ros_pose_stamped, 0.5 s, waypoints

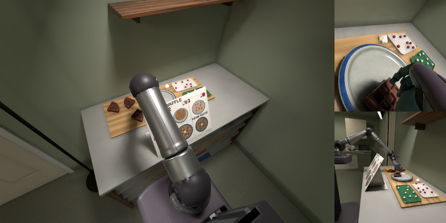R 693 -153 67, 4 -8 -100, 34 -93 9, 46, tips 15 5 124, 15 87 125, 7 44 74, -10 41 66, -22 39 59. Base. Camera 11 115 806, 56 -32 -76, -49 -87 0
pose: {position: {x: 0.6926, y: -0.1535, z: 0.0673}, orientation: {x: 0.983, y: 0.176, z: 0.012, w: 0.043}}
gripper: {position: 0.0458}
thumb: {thumb_x: 0.0146, thumb_y: 0.0048, thumb_z: 0.1244}
index: {index_x: 0.0148, index_y: 0.0874, index_z: 0.1254}
middle: {middle_x: 0.0067, middle_y: 0.0437, middle_z: 0.0738}
ring: {ring_x: -0.0103, ring_y: 0.0407, ring_z: 0.0656}
little: {little_x: -0.0218, little_y: 0.0391, little_z: 0.0594}
base: {forward: 0.0000, left: 0.0000, turn_left: 0.000}

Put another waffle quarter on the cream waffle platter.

pose: {position: {x: 0.7851, y: 0.0131, z: 0.0681}, orientation: {x: 0.962, y: 0.251, z: 0.104, w: 0.021}}
gripper: {position: 0.0437}
thumb: {thumb_x: 0.0145, thumb_y: 0.0059, thumb_z: 0.1244}
index: {index_x: 0.0146, index_y: 0.0878, index_z: 0.1254}
middle: {middle_x: 0.0067, middle_y: 0.0437, middle_z: 0.0739}
ring: {ring_x: -0.0104, ring_y: 0.0407, ring_z: 0.0652}
little: {little_x: -0.0211, little_y: 0.0390, little_z: 0.0592}
base: {forward: 0.0000, left: 0.0002, turn_left: 0.000}
